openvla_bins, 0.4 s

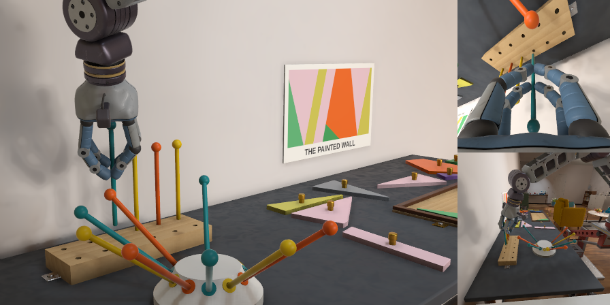R -190 20 823, -6 86 50, -98 4 -18, 0, tips 18 -6 146, 18 7 146, -18 9 147, -18 -11 147. Base. Camera 326, 0 -98 -18

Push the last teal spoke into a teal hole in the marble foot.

153 116 117 105 153 145 0 128 128 128 128 128 128 128 128 128 128 128 128 128 128 128
